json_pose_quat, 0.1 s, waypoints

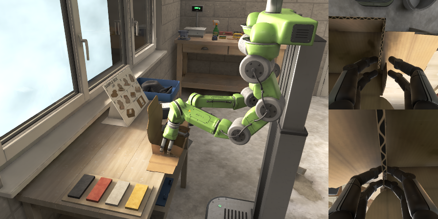R 497 -110 46, 64 0 -77, -1 100 0, 0, tips 19 -5 145, 18 7 146, -18 7 145, -18 -5 146. L 456 110 43, 23 0 -97, 0 100 0, 22, tips 19 19 147, 18 -20 146, -18 -20 146, -18 19 147. Base. Camera 190 1238 822, 22 -88 -43, -97 -24 0
{"right": {"position": [0.497, -0.110, 0.046], "rotation": [0.341, -0.003, 0.940, -0.001], "gripper": 0.000, "thumb": [0.019, -0.005, 0.145], "index": [0.018, 0.007, 0.146], "middle": [-0.018, 0.007, 0.145], "ring": [-0.018, -0.005, 0.146]}, "left": {"position": [0.456, 0.110, 0.043], "rotation": [0.115, -0.002, 0.993, -0.001], "gripper": 0.022, "thumb": [0.019, 0.019, 0.147], "index": [0.018, -0.020, 0.146], "middle": [-0.018, -0.020, 0.146], "ring": [-0.018, 0.019, 0.147]}, "base": [0.000, 0.000, 0.000]}

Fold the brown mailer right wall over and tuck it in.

{"right": {"position": [0.497, -0.110, 0.044], "rotation": [0.340, -0.004, 0.940, -0.001], "thumb": [0.019, 0.026, 0.123], "index": [0.018, -0.037, 0.110], "middle": [-0.018, -0.035, 0.110], "ring": [-0.018, 0.038, 0.110]}, "left": {"position": [0.457, 0.110, 0.043], "gripper": 0.004, "thumb": [0.019, 0.008, 0.147], "index": [0.018, -0.011, 0.146], "middle": [-0.018, -0.011, 0.146], "ring": [-0.018, 0.009, 0.147]}, "base": [0.000, 0.001, 0.000]}
